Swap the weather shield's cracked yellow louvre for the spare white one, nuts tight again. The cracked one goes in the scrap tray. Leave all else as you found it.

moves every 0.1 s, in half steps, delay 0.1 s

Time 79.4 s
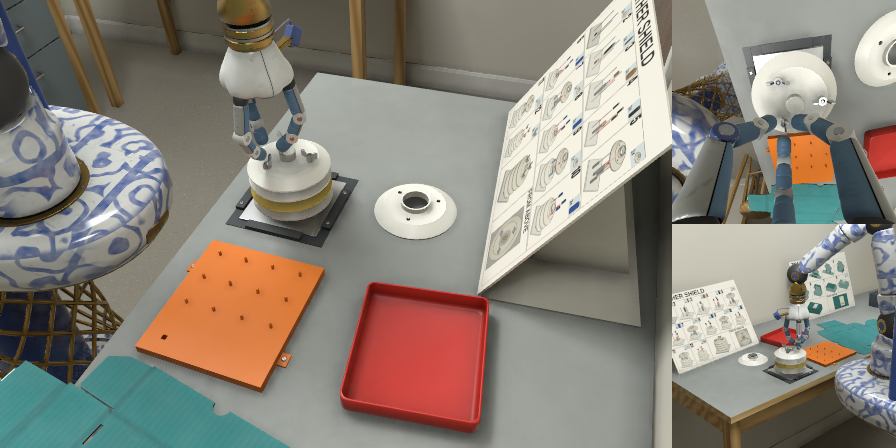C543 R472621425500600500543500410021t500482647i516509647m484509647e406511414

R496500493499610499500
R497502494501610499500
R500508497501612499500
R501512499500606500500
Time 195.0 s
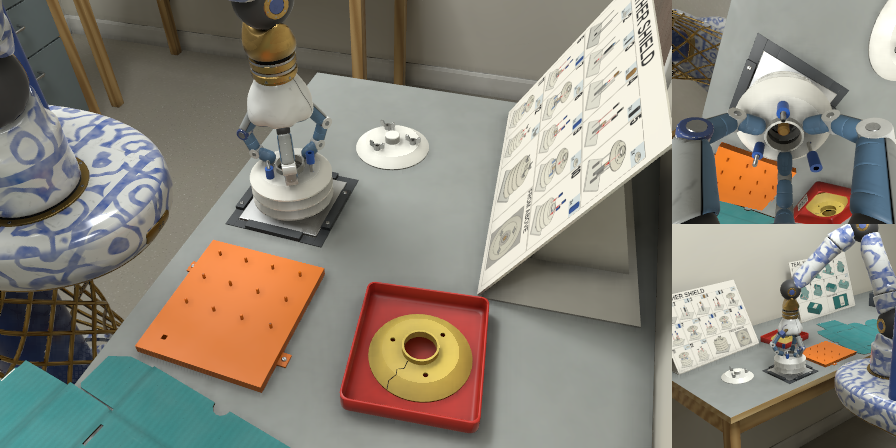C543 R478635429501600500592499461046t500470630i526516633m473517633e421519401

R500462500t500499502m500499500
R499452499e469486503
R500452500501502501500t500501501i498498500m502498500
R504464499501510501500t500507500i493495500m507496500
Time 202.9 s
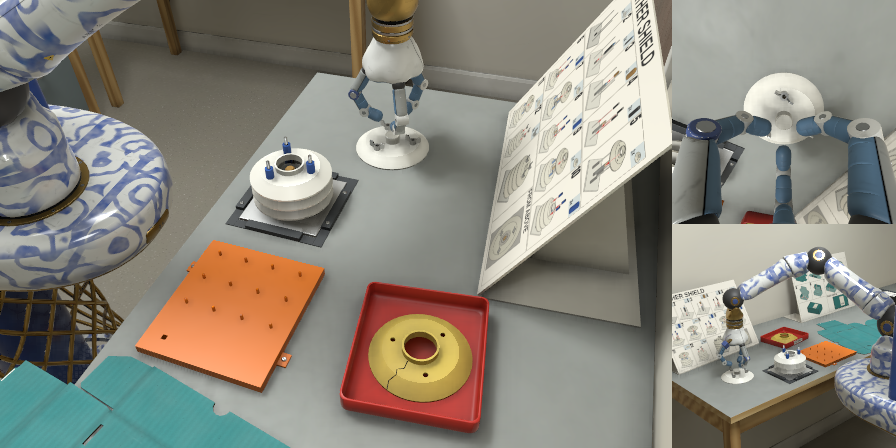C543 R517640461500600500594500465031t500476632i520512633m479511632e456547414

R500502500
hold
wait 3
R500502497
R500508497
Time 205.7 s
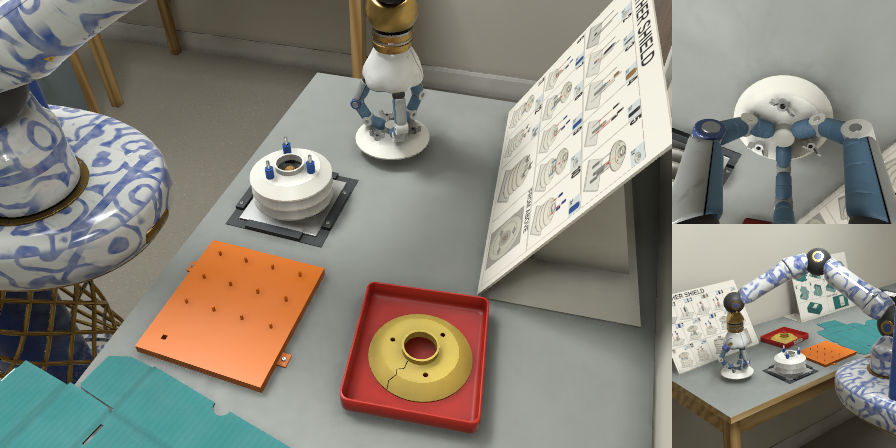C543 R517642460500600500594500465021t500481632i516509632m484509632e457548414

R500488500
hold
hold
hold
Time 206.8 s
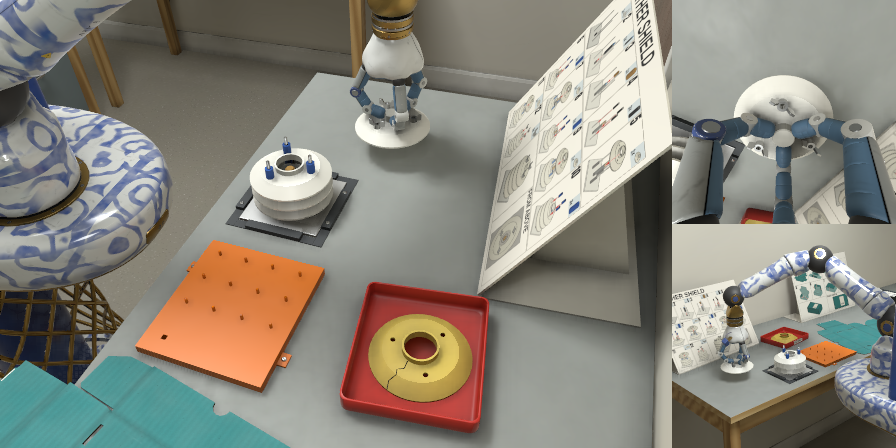C543 R517637460500600500594500465021t500481632i516509632m484509632e455546414

R486448491
R475450480500502500500
R465458470499504501500
R451470459
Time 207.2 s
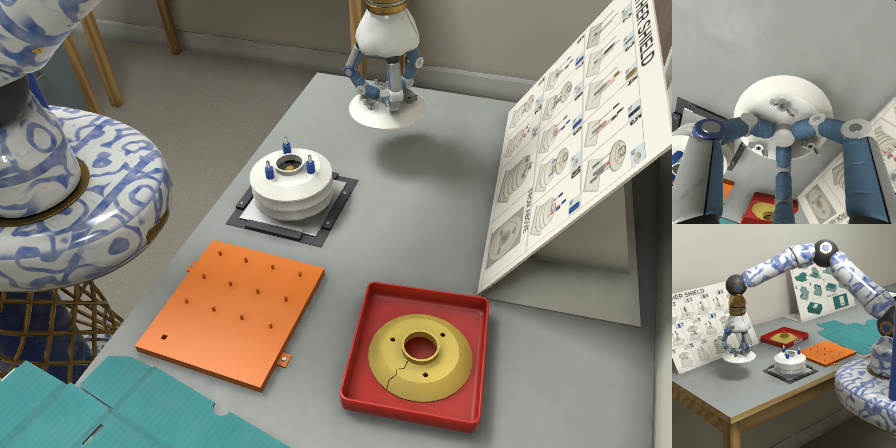C543 R514627458501600500593499464021t500481632i516509632m484509632e450540412

R438480452t500502499i496498498m503499499e446454460
R431490444501502501500t500503499
R428496442t500503498m503498498
R427500443500502503500i496498498
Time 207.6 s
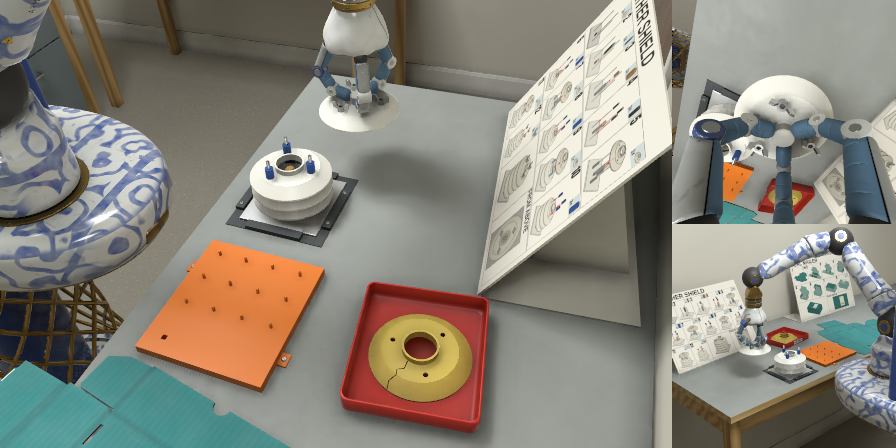C543 R502622448501600500593499462021t500481632i515509632m484509632e439529405

R427500443
R432500446500502503500
R438500452e439472490
R449502460e452480491
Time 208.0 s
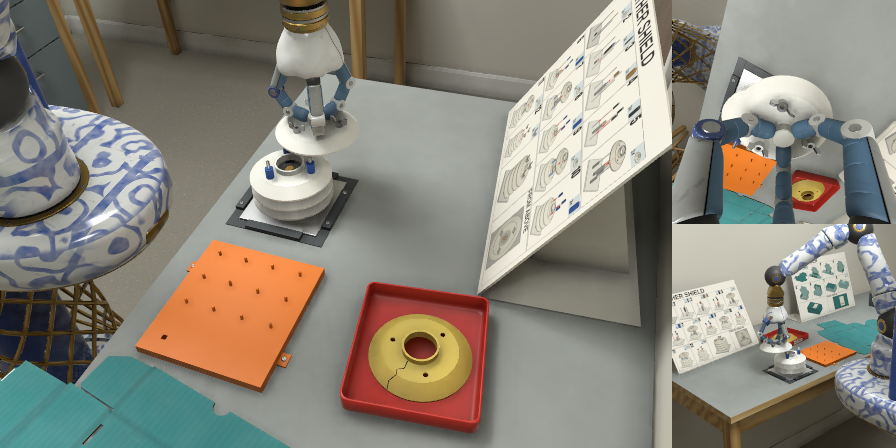C543 R487622436501600500592499461020t500481632i515509632m484508632e424520401

R462504470499502501500e466486497
R479504482
R489502491t500501500i497499499m502499499
hold
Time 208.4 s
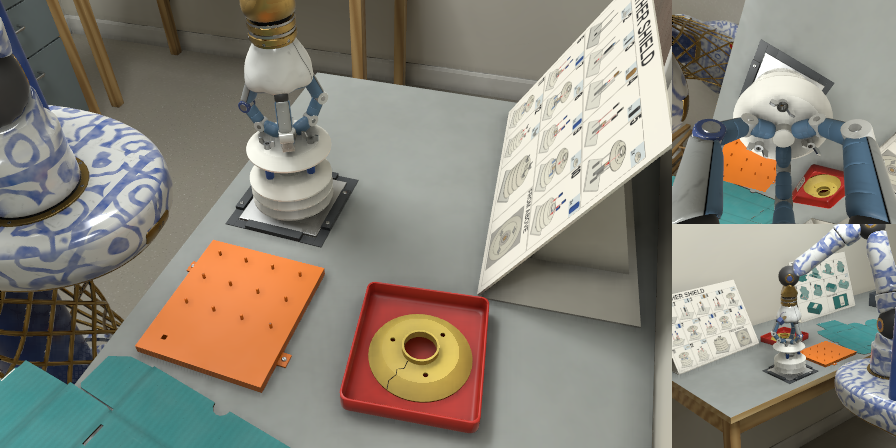C543 R478623430501600500592499460020t500481632i515509632m484508632e415517400

Rt500501499
Ri497498498
hold
hold
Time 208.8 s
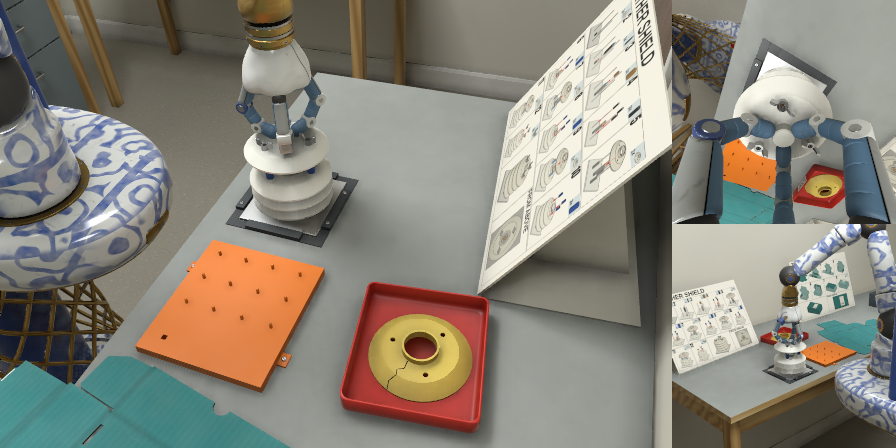C543 R478623429500600500592500460021t500481632i515509633m484509632e415517400

hold
hold
R500506497501500499500
R499512499501500496500
R499516499
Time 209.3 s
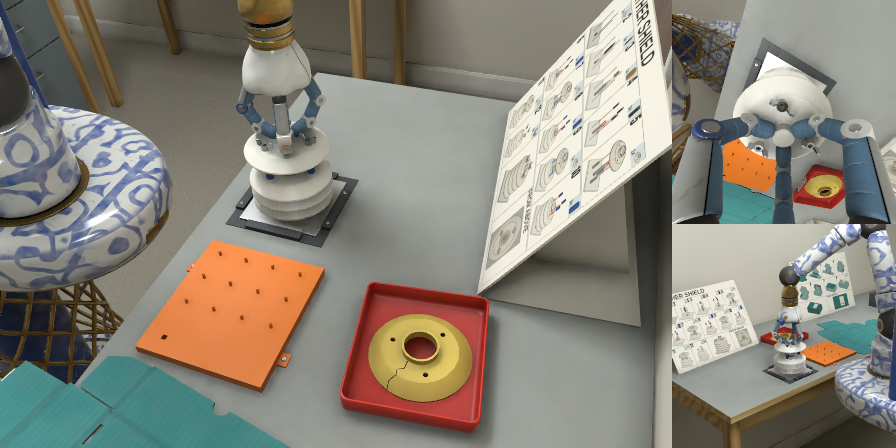C543 R478623429500600500592500460021t500481632i515509632m484509632e415517400

R500516500
R501514499501500499500
R500510500
R499512501
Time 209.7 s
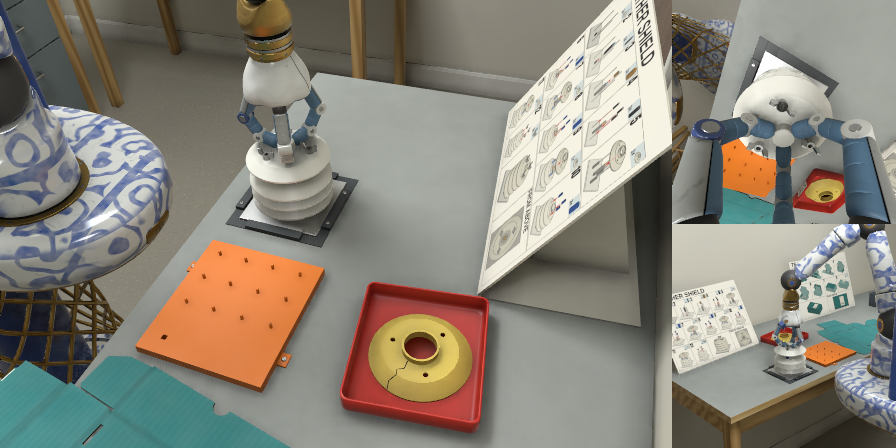C543 R478627429502600501592498460021t500481632i515509632m484508632e416517399

R499516501
R500514500
R499508499
R500502500
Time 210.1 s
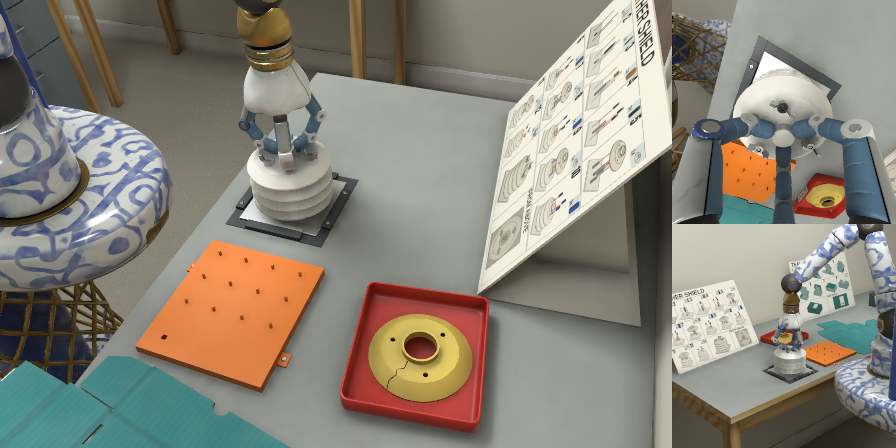C543 R478630429502600501592498460021t500481632i515509632m484508632e418518399

hold
R500500500
hold
Rt500501500i498499499m502500499
Ri499500500m501500500
Rt500499500i501500500m499500500
Rt500498500i501501500m499501500
Rt500498500i502501500m498501500
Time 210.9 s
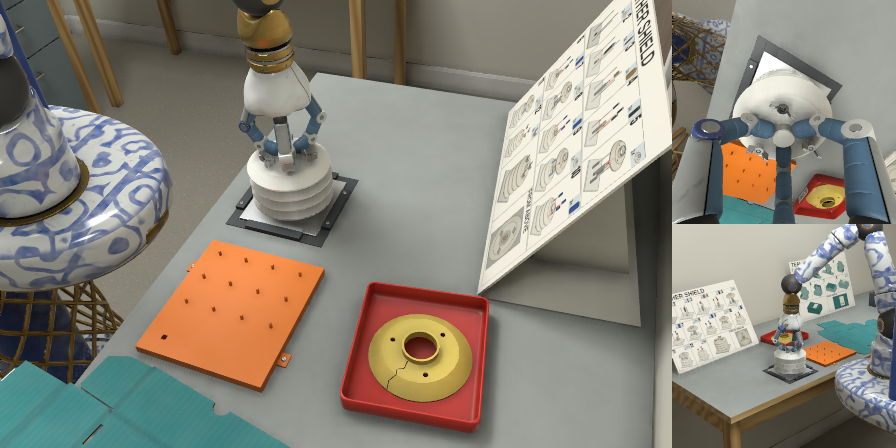C543 R478630429502600501592498460022t500480632i516509633m483509632e418518399

Rt500497500i502501500m498501500
Rt500498500i503502500m497502500
hold
Ri502501500
Rt500499501
hold
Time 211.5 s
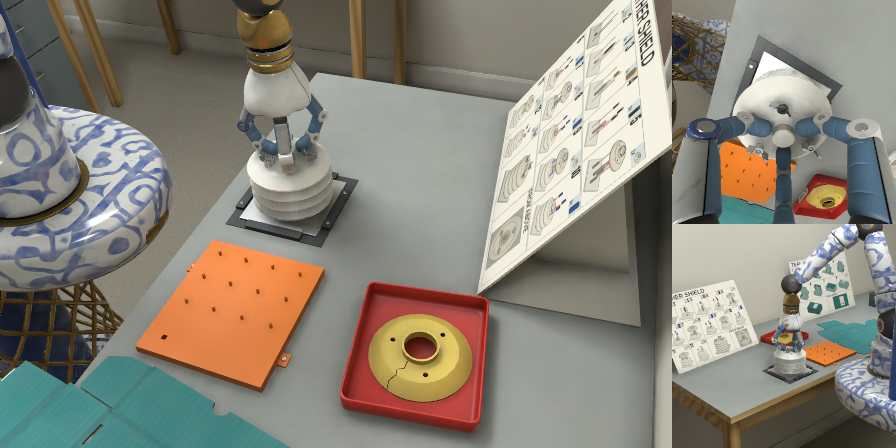C543 R478630429502600501592498460030t500477632i520511633m480511632e418518399

R500494500
R500488500
R500476500
R499466499
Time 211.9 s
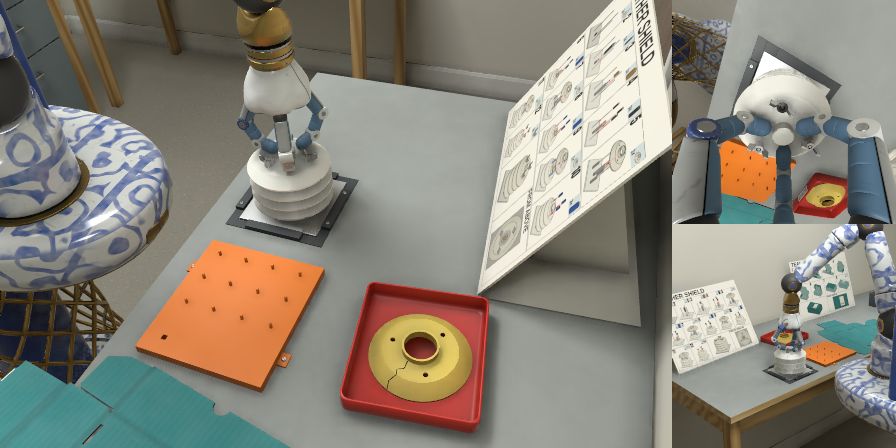C543 R478629429502600501592498460031t500476633i520512633m480511632e417518399

R499460499
R500462500
R501472501
R500482500
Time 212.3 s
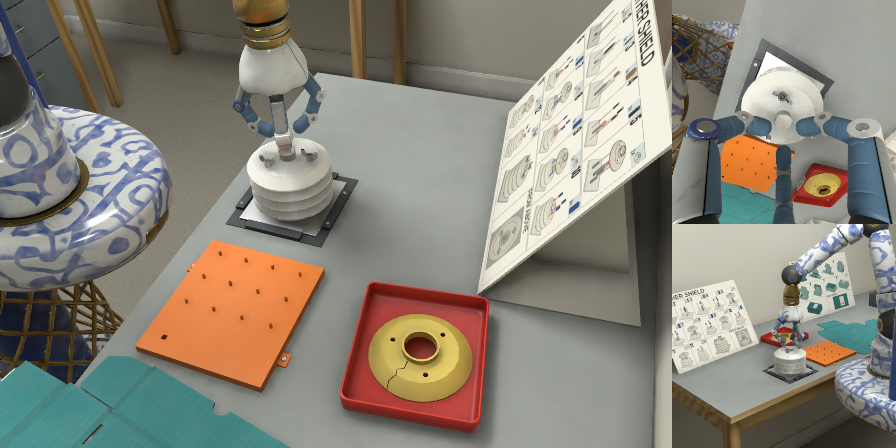C543 R478621429503600501592498460031t500476633i520512633m480511632e412515402

hold
hold
hold
hold
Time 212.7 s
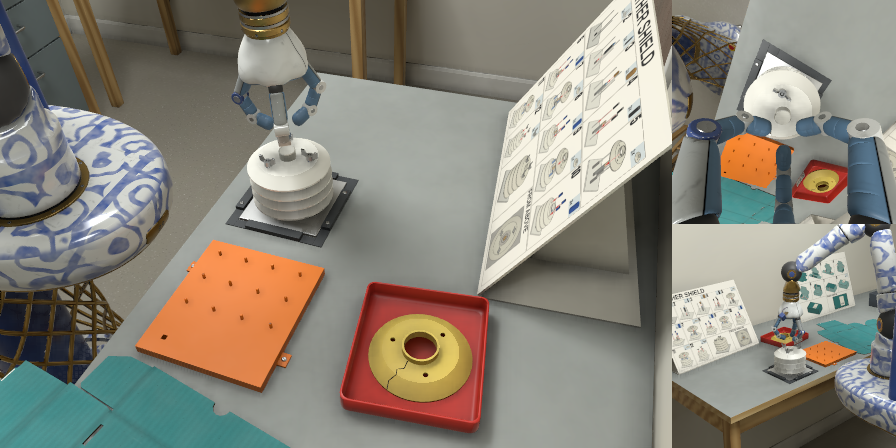C543 R478619429502600501592498460031t500476633i520512633m480511632e411515402

Rt500493506i506504506m494504506
Rt500476514i522513514m478513514
Rt500456515i536521515m464521515
Rt500454507i542524507m459524507
Rt500467499i530517500m470518500
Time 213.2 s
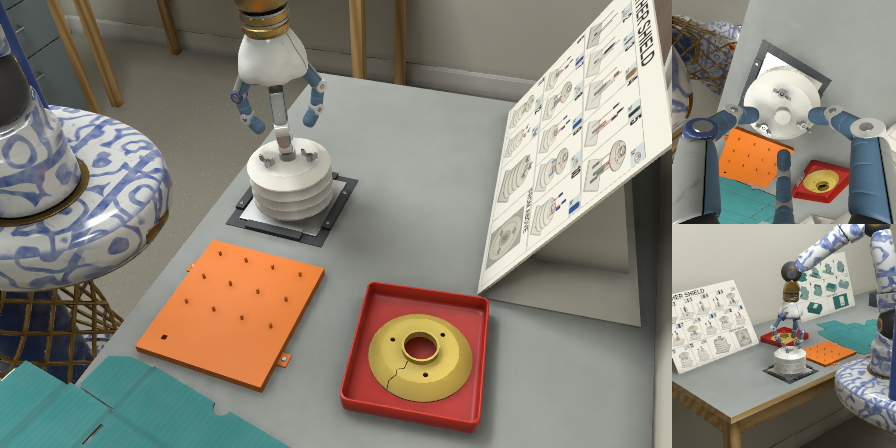C543 R478619429502600501592498460079t500451647i541524647m459523647e411515402

Rt500484497i516509497
hold
hold
R501498499500488500500t500505500i498499500m502499500
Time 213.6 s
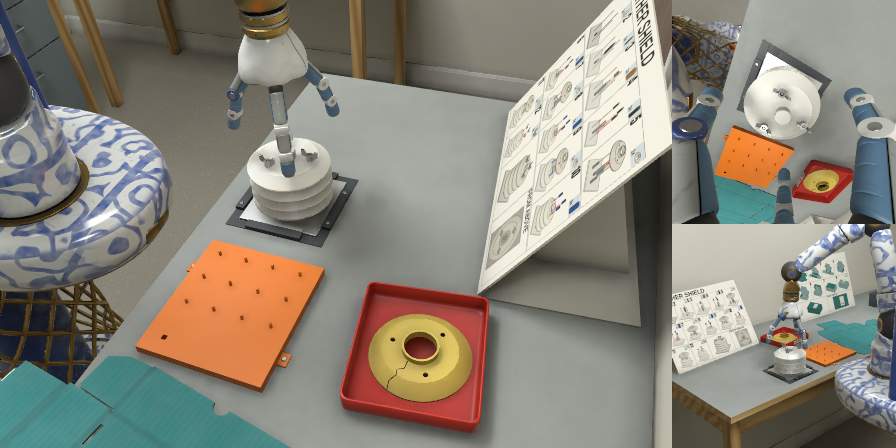C543 R478619429502600501592498460142t500418647i570541647m430541647e411515402

R503498497499474501500t500514500i493496500m507496500e507508482
R503500497499452501500i490494500m510494500
R506502497499430501500t500509500i491494500m509494500
R507500496497410500500t500505500i491495500m509495500e517522455
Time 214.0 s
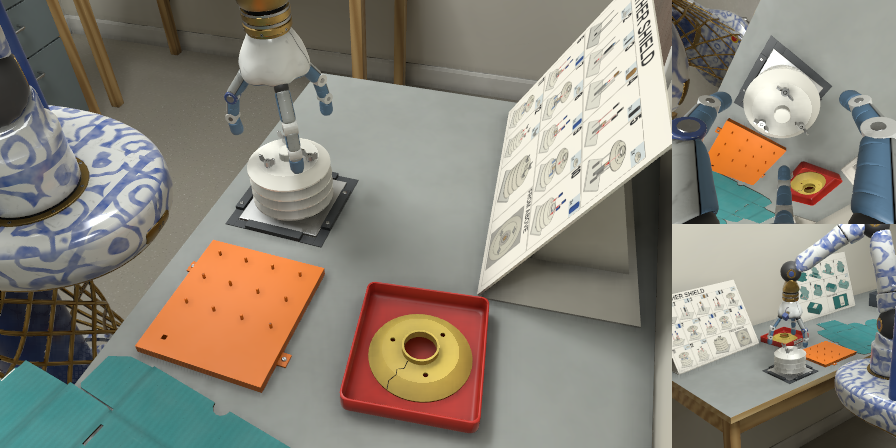C543 R478619429502600501598498479128t500430647i563537647m437537647e412516399

R510500496497396500500t500504500i491495500m509495500e520530446
R513500493499390501500t500504500i491495500m509495500e524536442
R516500493499388501500t500506500i491495500m509495500e529542444
R517500492497388500500t500507500i491495500m509494500e530544445
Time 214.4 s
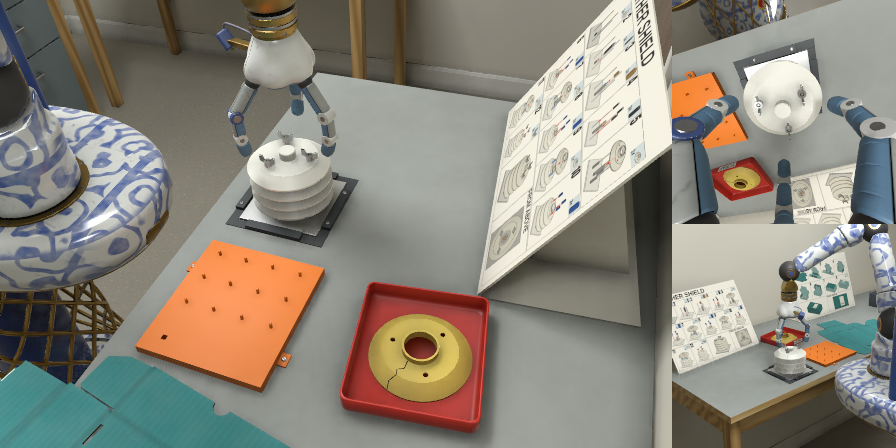C543 R480619428501600501587499550107t500436647i552530647m448530647e416522388

R517500492497388500500t500508500i491494500m509494500e529546449
R516500493497390500500t500508500i490494500m510494500e529548455
R510502496499392501500t500508500i490494500m510494500e526548461
R507500496499402501500t500508500i489494500m511494500e521542468
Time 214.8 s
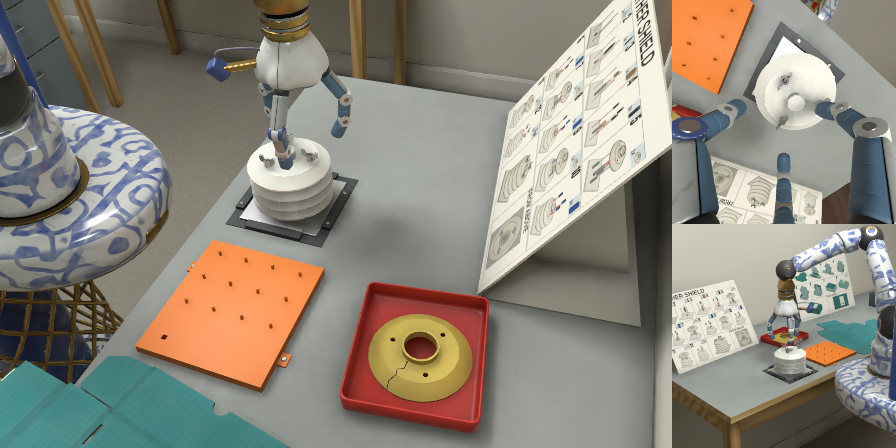C543 R484619426501600501521499598084t500446647i541524647m459523647e422532377

R506500497499416501500t500508500i489494500m511494500e519534476
R504500499497440500500t500511500i489494500m511494500
R503500500499464499500t500512499i489493499m512493499
R501502499500484500500t500513499i488493499m512493499
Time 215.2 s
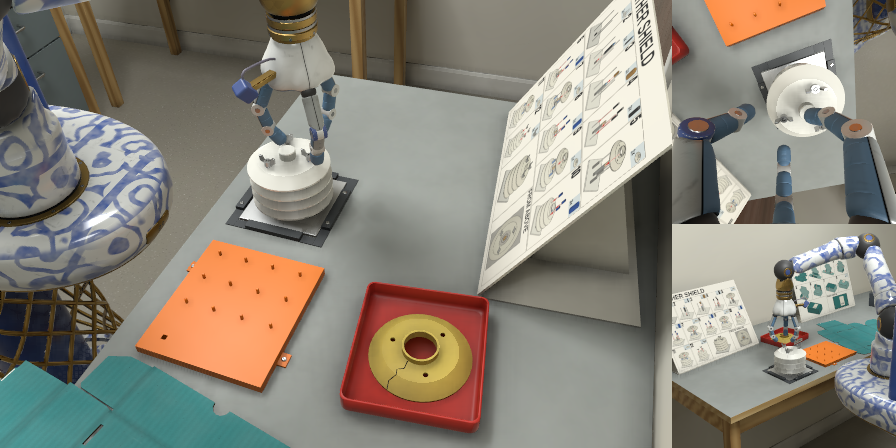C543 R485619425500600500461500592057t500457647i528516647m472516647e426539371

R500506500t500512500i495497500m505497500
R500508500t500511500i496498500m504498500
R500508500t500511500i497498500m503498500
R500508500t500502499i495497498m505497498
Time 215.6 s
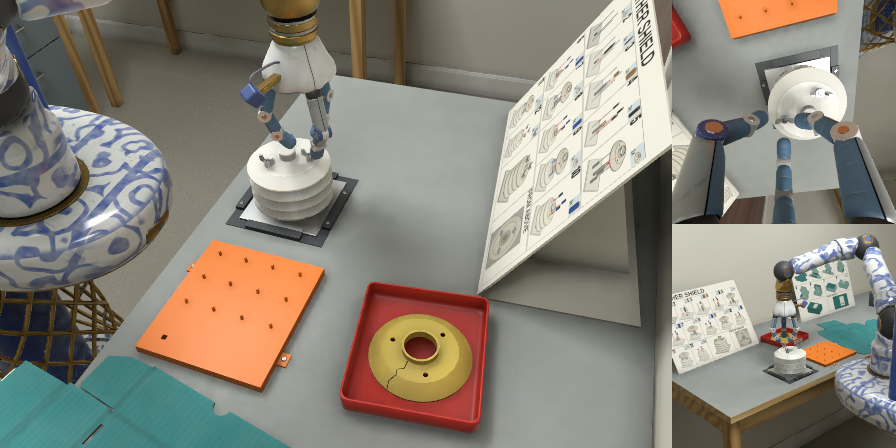C543 R485620425500600500454500589032t500473647i519511647m481511647e427540371

R500508500t500507497i486492494m514492494
R500508500t500504500i499500500m500500501
R499508499t500506499i495498498m505497498
Rt500497502i506503503m494504503
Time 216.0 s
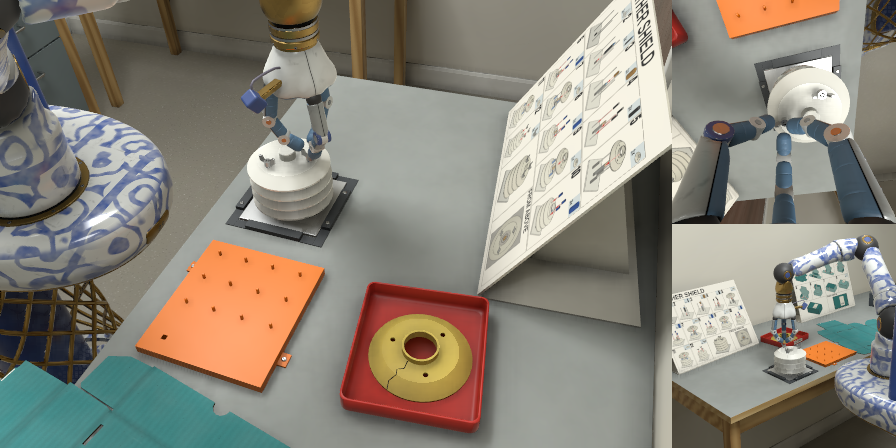C543 R485622425500600500454500589013t500481645i510506644m490506644e427541371

Rt500499500i501501501m499501500
Rt500500501i505502502m495503502
hold
hold
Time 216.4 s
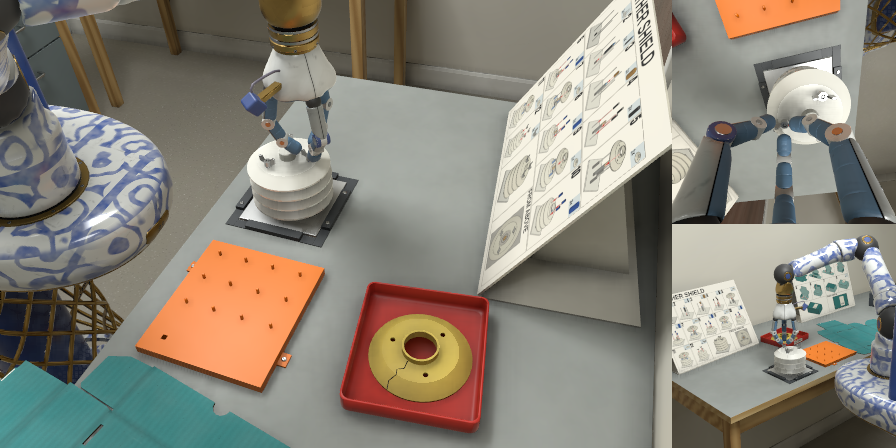C543 R485622425500600500454500589018t500481646i514508646m486508646e427541371

hold
R500508503500498500500
R501518504t500502500i498499500m502499500
R501516504t500504500i496498500m504498500e508512497
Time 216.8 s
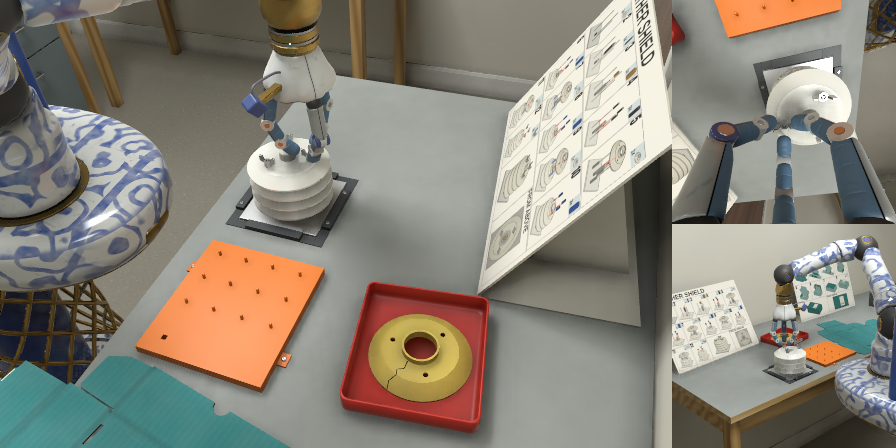C543 R485624426500600500454500589021t500482646i516509646m484509647e428541371

Rt500504500m504497500
R500502500500502500500t500504500i496498500m504497500
R500502500500510500500t500504500i501501500m504497500
R500500500500550500500t500504500m505498500
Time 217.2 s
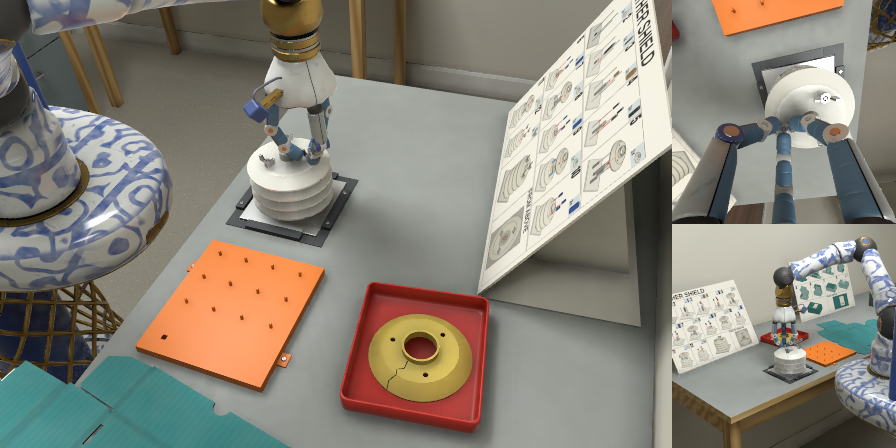C543 R485625426500600500455500589012t500487646i513507647m488506647e429543370

R499500501500592500500t500504500m500500499
R497500503501614499500t500501499i495499499m504497497e486458534
R500500503501618499500t500503497i490499497m508495495
R500500503501616499500i492501498
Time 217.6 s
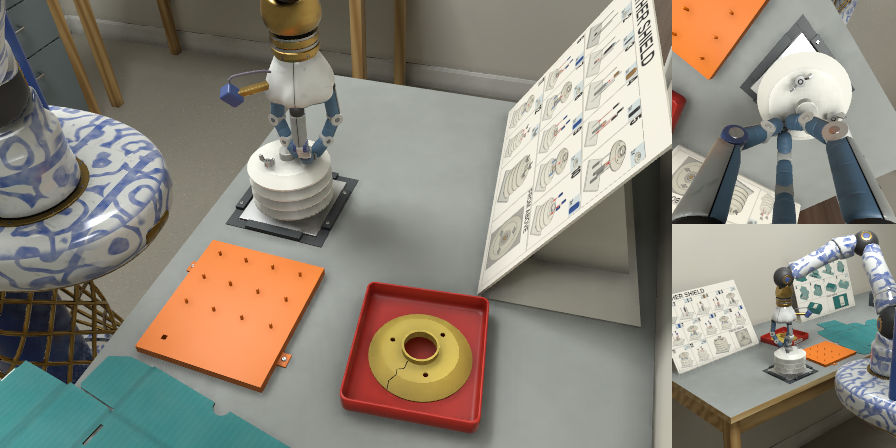C543 R485625426500600500520500598008t500490646i513502645m490506646e427536376

R500500503500616500500t500503499e488462542
R500500500500618500500i493501498m505497498
R500502500501618499500t500502499i492500497m507496497
R500502500501618499500t500502499i491500497e490472544
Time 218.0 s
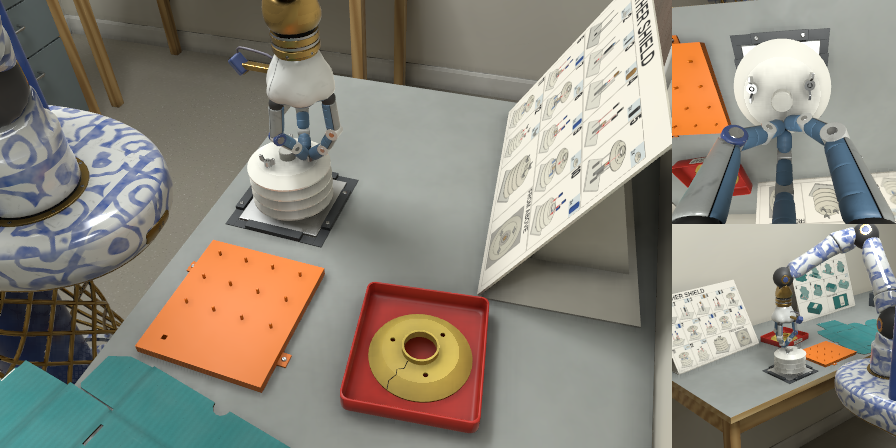C543 R485625426500600500588500548004t500492645i512502645m492505645e424528385

R500502500500616500500t500503498i490499496m509494495
R500502500501616501500t500504499i490499496m509494495
R500502500501618499500t500504498e494482540
R500502500501618499500
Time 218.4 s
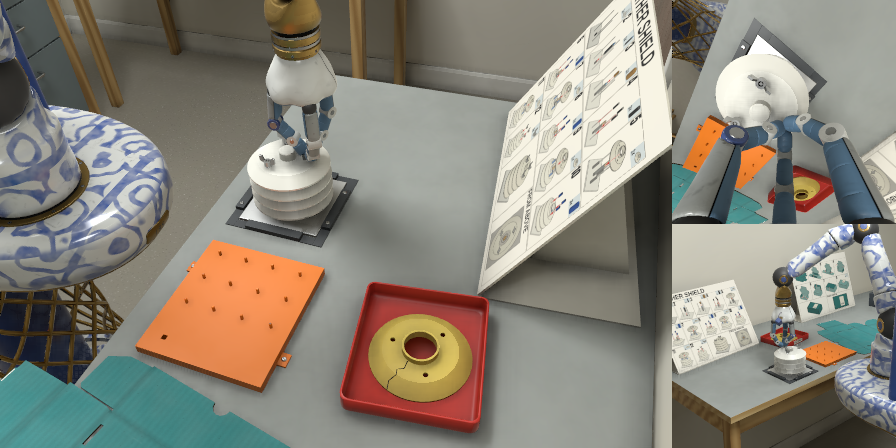C543 R485625427500600500593500464002t500494644i511501645m493505645e422522395

R500502500501616499500
R500502500501616499500i490499495
R500502500500616500500e498492527
R501502499500618500500
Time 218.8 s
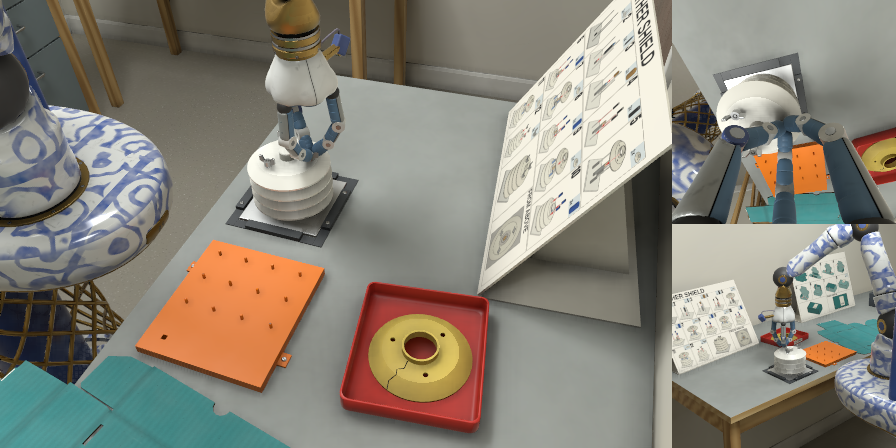C543 R486625426500600500533500406001t500494644i511501645m493505645e421518404

R500502497501618499500
R499502499501616499500
R499502499500616500500
R499502499500616500500e498496518
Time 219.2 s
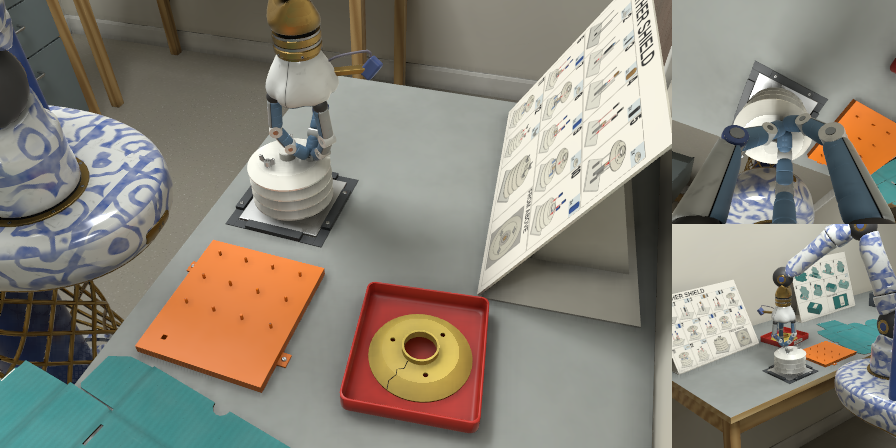C543 R486625426500600500449500414001t500494644i511501645m493505645e420517409

R499502499500612500500
R499502499500588500500e498494530
R497504500499562499500e497492559
R497504500499548499500
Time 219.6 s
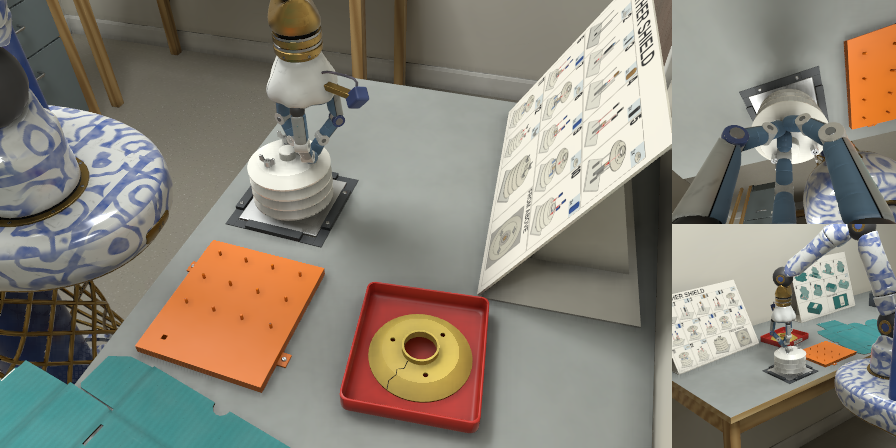C543 R486625426500600500405500469001t500494644i511501645m493505645e420516414

R499504501500546500500i490500496
R499502501500542500500t500503499i491499496e501506592
R500500500497528500500t500499500i494500498m505497497
R500498500497510500500t500493502i500504500m497501500
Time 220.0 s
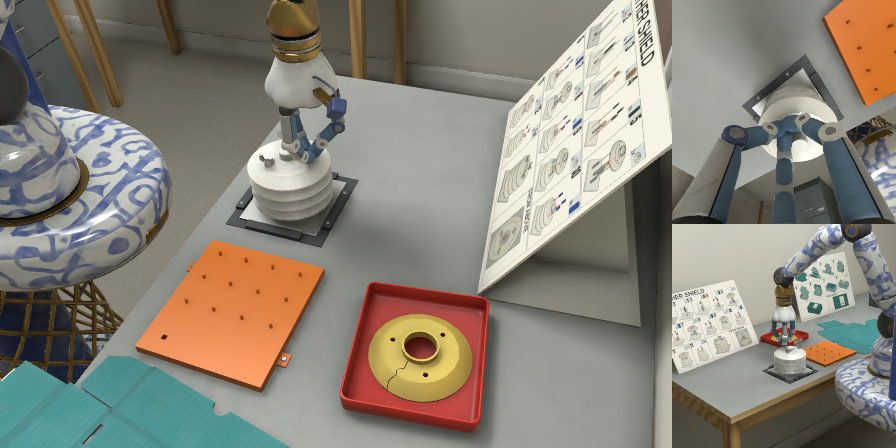C543 R486625426500600501400500501001t500494644i511500645m493504645e419515431

R499492499t500489502i505507501m491504501
R499486501500492500500t500490502i506507502m491505502e493498507
R499486501500454500500i506508502
R499492501499410501500i503506502m497502501
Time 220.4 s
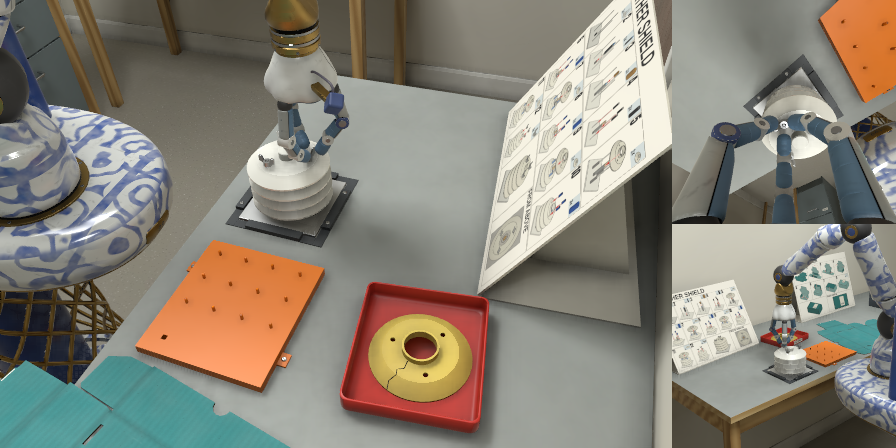C543 R486623426500600500400500498018t500483646i516506646m486508646e418515434

R499496499499386501500i500502500
R500498500500380500500
R500500500500378500500
R500500500500378500500
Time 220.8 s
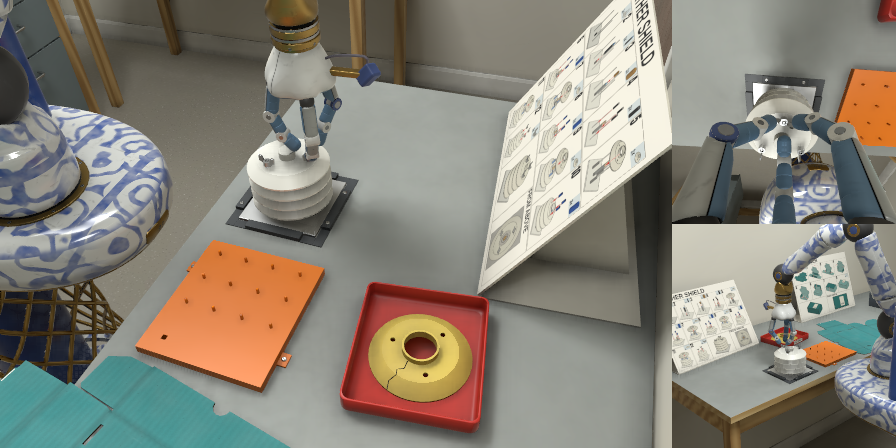C543 R486622426500600500435500424022t500482646i517510647m484510647e418515431

R500500500500380500500
R500500500499380501500
R500500500499380501500
R500500500500380500500
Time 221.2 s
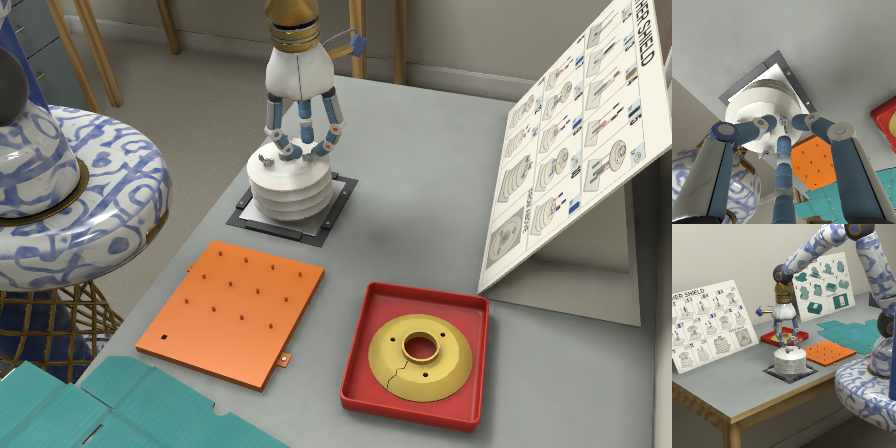C543 R486623426500600499518499402022t500482646i517509646m484510647e418514428

R499498501501380501500
R499498501500380500500
R500500500500380500500
R500500500499380501500
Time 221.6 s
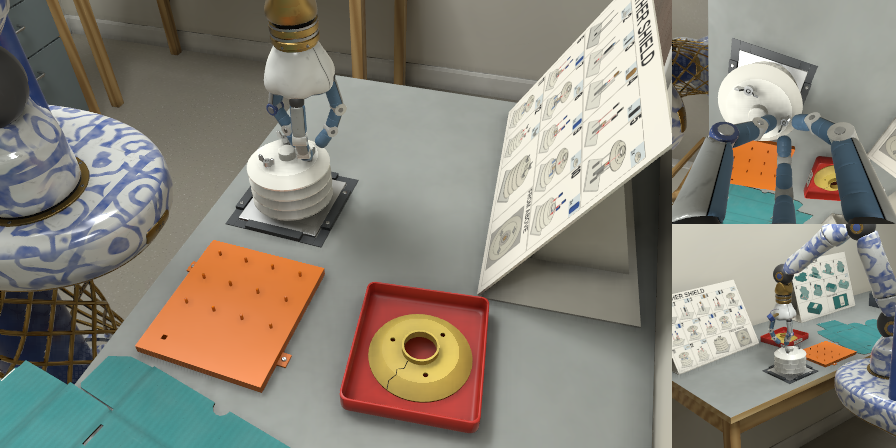C543 R485622426500600500588500452022t500482646i517509646m484510647e417514425

R500500500499380501500
R500500500499378501500
R500500500501378501500
R500500500501380501500
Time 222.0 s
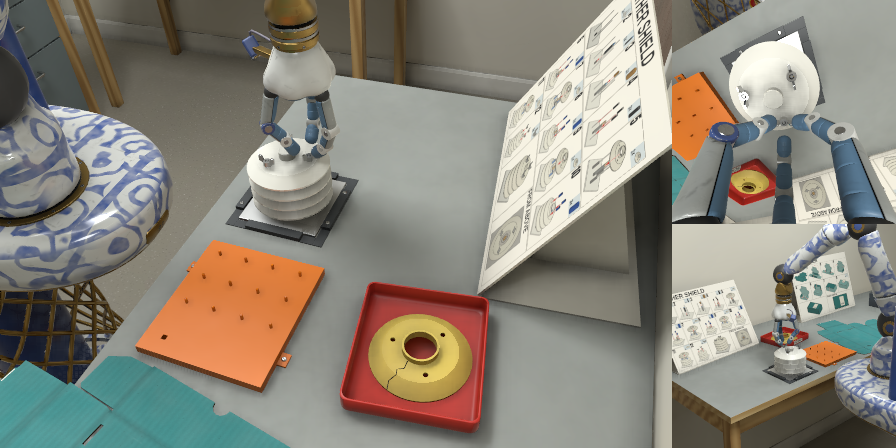C543 R485622426500600500592500539022t500482646i517509646m484510647e418514422

R500500500500380500500
R499500501499380501500
R499500501499380501500
R500500500500380500500
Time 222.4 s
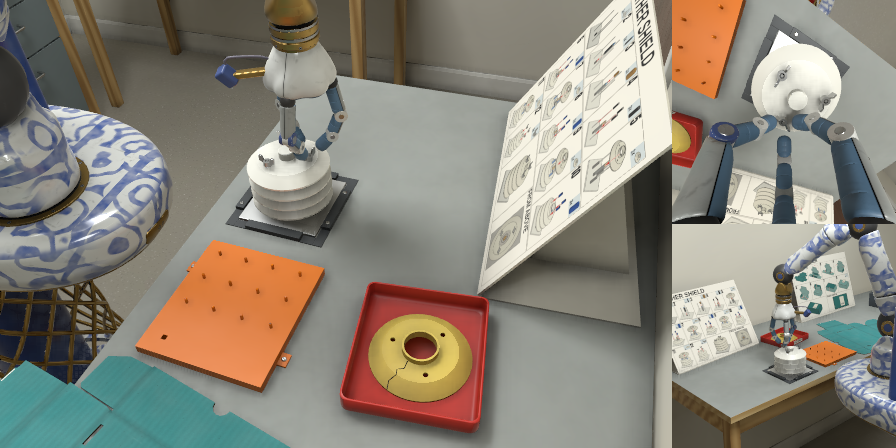C543 R485623427500600500528500596022t500482646i517509646m484510647e418514419

R500500500500380500500
R500500500500384500500
R500500500500418500500
R499498499500460500500
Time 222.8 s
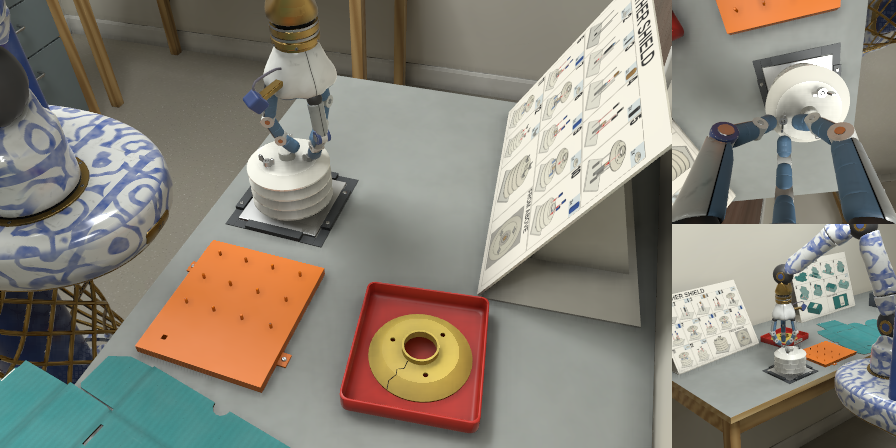C543 R485623427500600500446500584022t500482646i517509646m484510647e418515416

hold
R500500500500498500500
hold
hold
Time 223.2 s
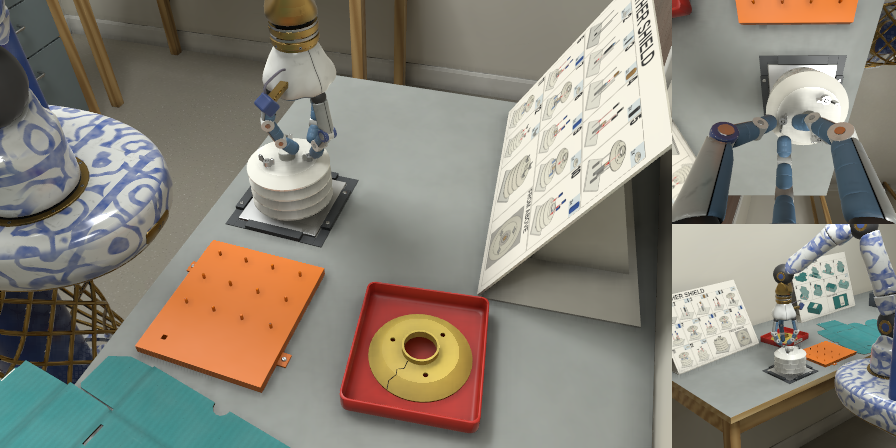C543 R485623427500600500438500578022t500482646i517509646m484510647e418515415

R499508499500486500500
R499516499500474500500t500502500i498499500m503498500
R500516500500482500500t500505500i496498500m505497500
R500508500i496498500
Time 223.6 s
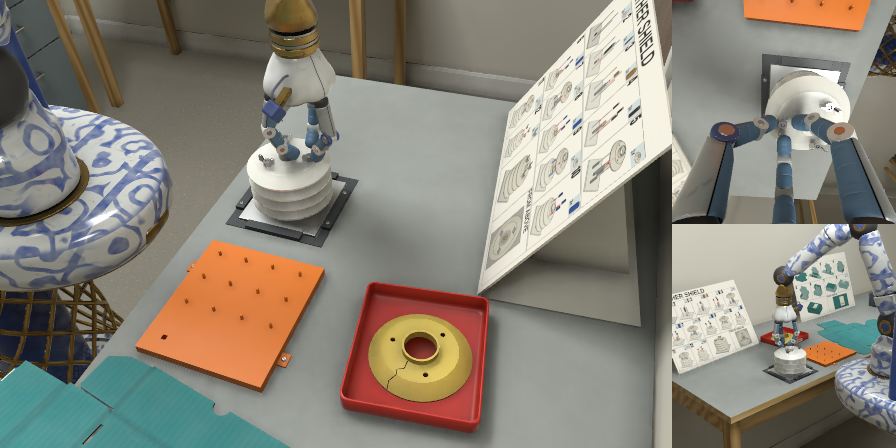C543 R485625426500600500429500571019t500483646i516509647m485509647e419515415

Rt500505500i496498500m505497500
R500500500500510500500t500505500i496497500m500500499
R500500500500552500500t500505500i496497500m499500499
R500500500500596500500t500499500i496497500
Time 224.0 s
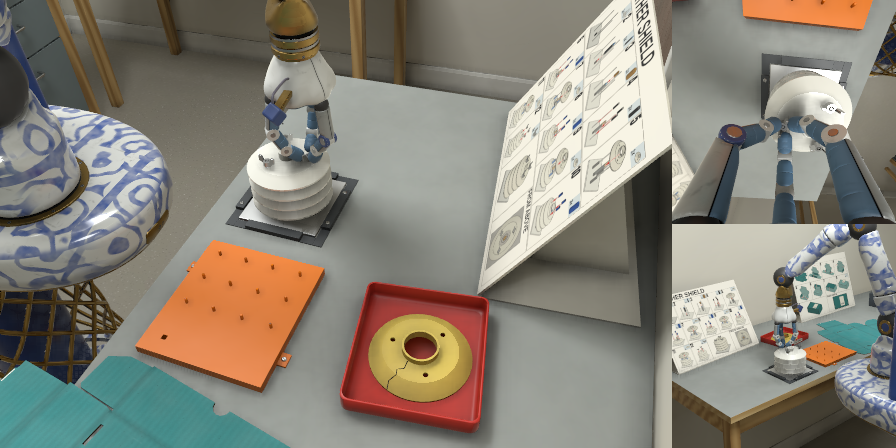C543 R485625426500600500434500576010t500488647i511506647m488508647e420516415

R501500501500616500500i495498500
R501500501500620500500i495498500
R503500500500622500500t500506498i497499498m503495498
R503500497500622500500t500509497i495497496m506493497
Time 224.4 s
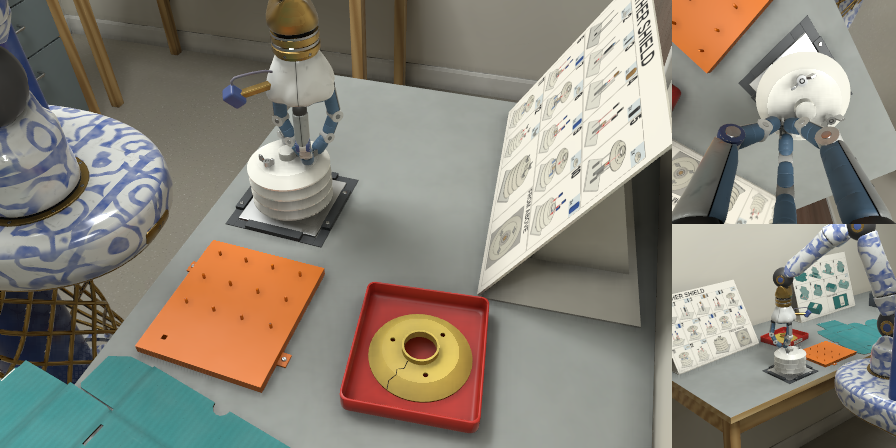C543 R485625427500600500513500599009t500486647i507504647m488510647e420515418

R503500497500622500500m506493496
R501500499500622497500i496496497
R500502497500622497500i495497497m505494497
R499502499500622500500t500504498i495497497m505494497
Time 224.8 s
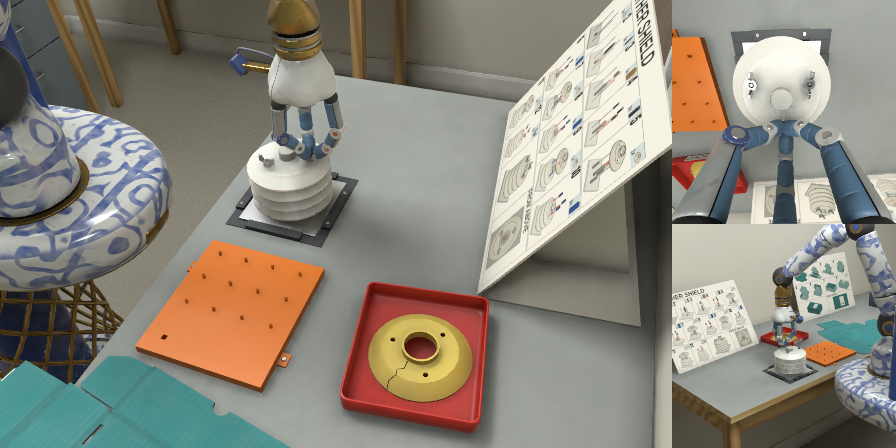C543 R486625426500600500586500551001t500493645i505503645m491508645e420515421

R499502499501622501500t500505498i494496496m506493496
R497502497501620499500t500505497i493495495m507493495
R497502497501620499500
R496502499500622500500
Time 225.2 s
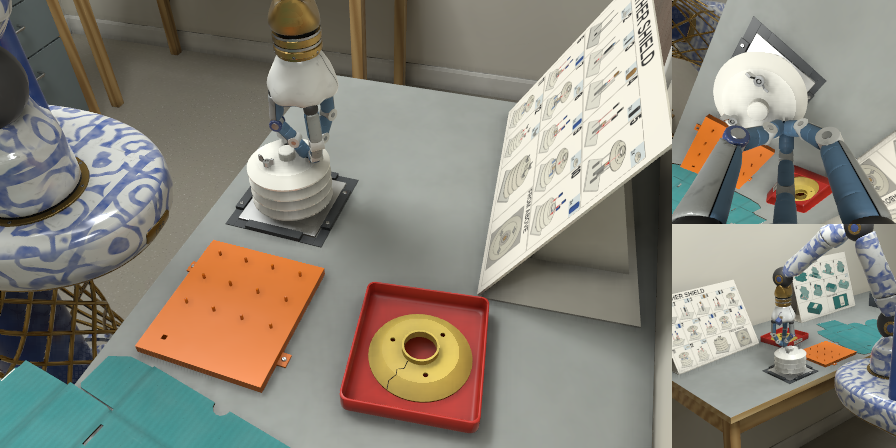C543 R486625426500600500594500465000t500493645i505503645m492508645e419515424

R497502500500622500500
R496502501500622500500
R496502501500620500500
R496502501500620500500
